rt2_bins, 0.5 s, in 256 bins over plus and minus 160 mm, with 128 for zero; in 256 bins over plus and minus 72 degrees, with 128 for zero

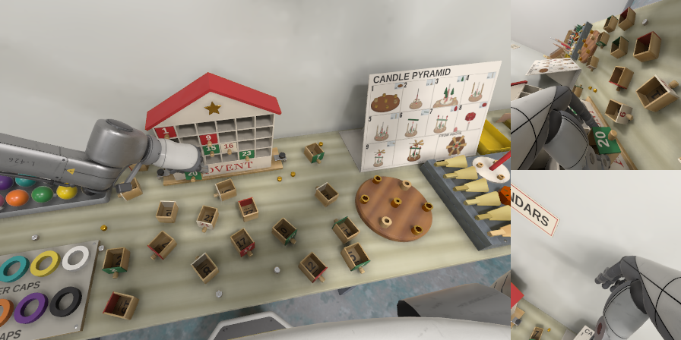R 579 -325 581, 0 0 -100, 100 0 0, 104, tips 9 -10 133, 25 112 135, 7 113 135, -11 113 131. L 561 80 111, 41 -6 -91, 16 99 0, 25, tips 14 -21 134, 16 -77 135, 7 -48 68, -11 -47 60. Base. Camera 129 -14 659, 59 -11 -80, -18 -98 0

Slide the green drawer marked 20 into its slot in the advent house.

0 128 128 128 128 128 128 0 128 128 128 128 128 128 128 128 128 128 128 128 134 124 123 126 113 143 230 128 128 128 128 128 128 128 128 128 128 128 128 128 128 128
